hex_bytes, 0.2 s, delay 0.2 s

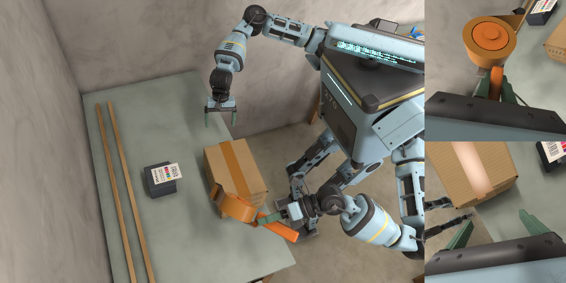R 64 1027 885, 2 96 -27, -100 0 -8, 100. L 180 902 394, -87 48 -12, 38 81 45, 22. Base. Camera 1211, 2 79 61, 100 -3 0

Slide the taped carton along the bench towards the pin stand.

7AC80BA078409776FF16B89282A8207996B55B3FFF800800800
